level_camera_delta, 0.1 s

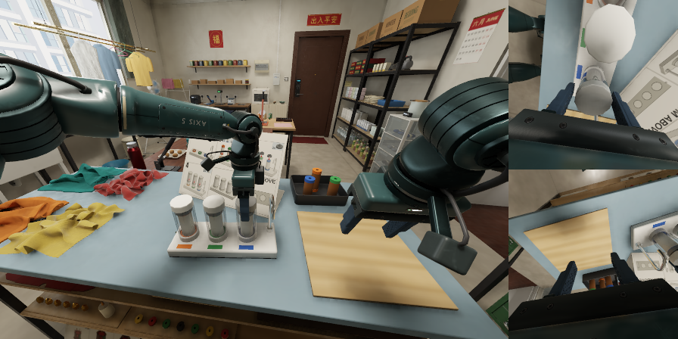R 200 229 217, 4 94 34, -99 0 11, 63. L -21 294 353, 0 100 -1, 4 1 100, 67. Base. Head -5 28. Camera 433, 0 46 89, 100 0 0

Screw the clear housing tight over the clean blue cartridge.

R500500500 L500500500500499501500 B500500500
